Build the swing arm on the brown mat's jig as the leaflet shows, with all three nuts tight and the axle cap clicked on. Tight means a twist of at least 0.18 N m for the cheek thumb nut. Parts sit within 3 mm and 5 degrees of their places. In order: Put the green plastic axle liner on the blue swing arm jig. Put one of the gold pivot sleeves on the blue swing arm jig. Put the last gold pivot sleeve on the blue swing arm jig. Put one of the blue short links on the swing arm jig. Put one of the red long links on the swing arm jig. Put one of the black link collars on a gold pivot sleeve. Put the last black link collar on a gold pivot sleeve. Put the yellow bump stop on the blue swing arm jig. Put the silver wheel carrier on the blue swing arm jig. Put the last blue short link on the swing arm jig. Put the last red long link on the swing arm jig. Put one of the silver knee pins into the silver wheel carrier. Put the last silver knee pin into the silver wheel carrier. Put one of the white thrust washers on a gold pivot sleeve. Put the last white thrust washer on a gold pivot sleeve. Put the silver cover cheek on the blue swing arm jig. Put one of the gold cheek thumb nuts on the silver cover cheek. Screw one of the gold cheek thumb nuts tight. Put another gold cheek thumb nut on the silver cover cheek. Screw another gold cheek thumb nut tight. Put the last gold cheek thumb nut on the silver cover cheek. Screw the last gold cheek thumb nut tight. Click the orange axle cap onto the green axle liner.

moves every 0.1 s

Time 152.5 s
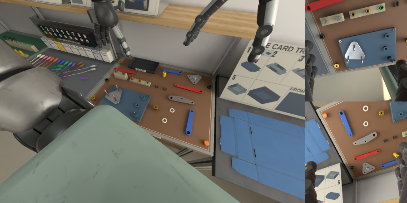C556 R541530313500600501419500559126t500425645i523574647m500574647r477574647e559469237 L460558358500600500580500441126t500576645i523426647m500426647r477426647e409482302 E536556

R500499498 L500499498
R500498498 L500498498
R500496498e499497501 L500495499e501496501
R500492498e501492502 L500491499e501492502
R501487498e501488502 L501487498e500488502
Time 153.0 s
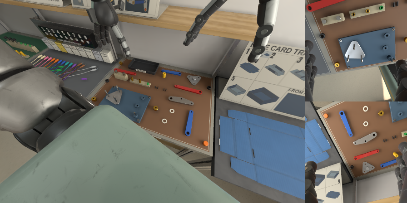C556 R541530313500600501419500559126t500425645i523574647m500574647r477574647e559470237 L460558358500600500580500441126t500576645i523426647m500426647r477426647e409483302 E536556

R501484499e500485502 L501484498e500485501
R500481499e499482501 L500480498e501481501
R500477498e497480501 L500477499e501479500
R500474498e493478500 L500474499e503477499
R500474498e493479500 L500474498e503477499
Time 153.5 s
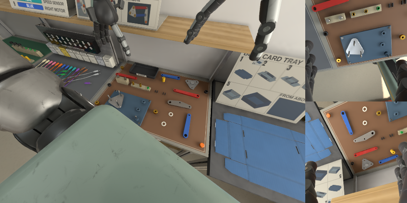C556 R541529313500600501419500559126t500425645i523574647m500574647r477574647e558470237 L460557358500600500580500441126t500576645i523426647m500426647r477426647e409483301 E536556

R500477498e497480501 L500476498e501479500
R500480498e500480502 L500479499e500480502
R501479498e499480501 L501478499e501479501
R501479499e499480501 L501479498e501479501
R500479498e499480502 L500479498e500480501
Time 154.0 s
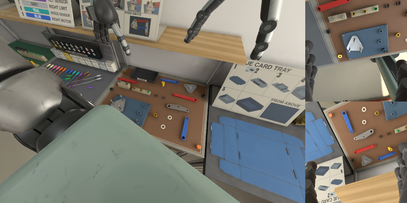C556 R541528313500600501419500559126t500425645i523574647m500574647r477574647e557470236 L460557358500600500580500441126t500576645i523426647m500426647r477426647e410482301 E536556

R500478498e499480502 L500478498e500480501
R500479498e500480502 L500478498e501479501
R500479498e499480501 L500478499e501479501
R501479498e499480501 L500479499e501480501
R500479498e500480501 L501479498e500480502
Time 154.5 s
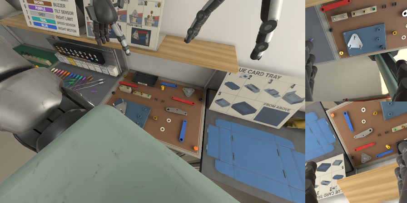C556 R541528313500600501419500559126t500425645i523574647m500574647r477574647e557470236 L460556358500600500580500441126t500576645i523426647m500426647r477426647e410482301 E536556

R500479498e499480502 L500478498e500479501
R500479498e499480502 L500478498e501479501
R500478498e498480501 L500477498e501479501
R500479498e499480501 L501479498e501480501
R501480498e500481502 L501480498e500480502
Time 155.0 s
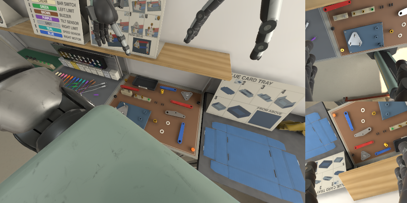C556 R541528313500600501419500559126t500425645i523574647m500574647r477574647e557470236 L460556358500600500580500441126t500576645i523426647m500426647r477426647e410482301 E536556

R501479498e500480502 L500479498e501480501
R500478498e498480501 L500478499e501479501
R500479498e499480501 L500479499e501480501
R500480498e500480502 L500479498e500480502
R500478498e499480502 L500477498e501479501
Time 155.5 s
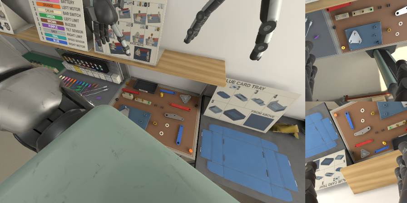C556 R541529313500600501419500559126t500425645i523574647m500574647r477574647e557470236 L460557358500600500580500441126t500576645i523426647m500426647r477426647e410482301 E536556

R500478498e499480502 L501478498e501479501
R501479498e499480501 L500479498e501480501
R501480498e500480501 L500479498e500480501
R500478498e499480501 L500477498e501479501
R500478498e499480502 L501478498e501479501
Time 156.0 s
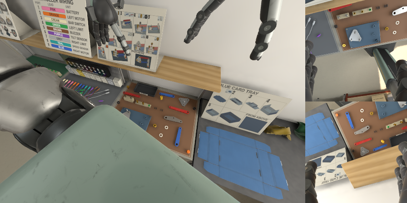C556 R541528313500600501419500559126t500425645i523574647m500574647r477574647e557470236 L460556358500600500580500441126t500576645i523426647m500426647r477426647e409482301 E536556

R500479498e499480502 L501479498e501479501
R500482497e502480502 L500481498e500481502
R500484497e506481503 L500484498e498482504
R501488498e505486503 L500488498e499487503
R501492498e501493502 L501492498e500492502
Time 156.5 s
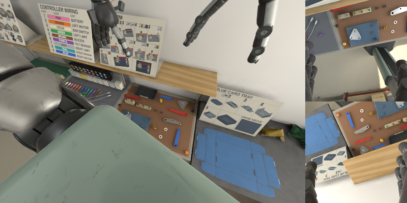C556 R541530313500600501419500559126t500425645i523574647m500574647r477574647e559470237 L460558358500600500580500441126t500576645i523426647m500426647r477426647e409482302 E536556

Re498498501
L500498498
R500499498
hold
hold
hold
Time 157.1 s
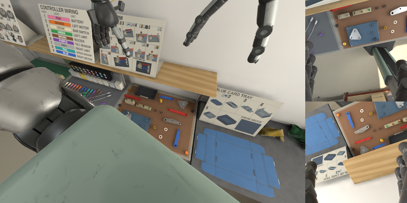C556 R541530313500600501419500559126t500425645i523574647m500574647r477574647e559469237 L460558358500600500580500441126t500576645i523426647m500426647r477426647e409482301 E536556

B500504503
B500511510
B501519518
B501527525
B501535532
